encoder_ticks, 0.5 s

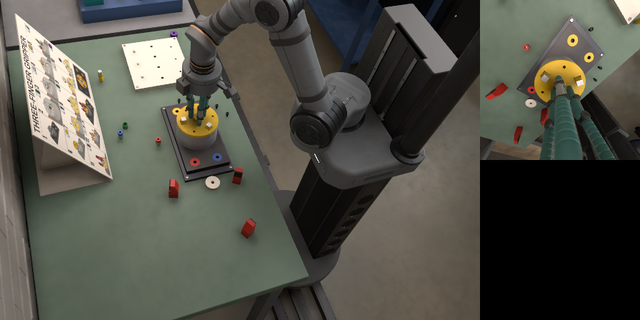R joints -35 86 27 119 -10 39 -55, 391 -162 113, 1 0 -100, -12 -99 0, 25. Torso joints 804. Base. Camera 679 626 1138, -28 -49 -82, -93 33 12
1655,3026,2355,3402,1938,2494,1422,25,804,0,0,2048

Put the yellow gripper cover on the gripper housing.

1654,3029,2358,3403,1939,2489,1422,40,804,0,0,2048
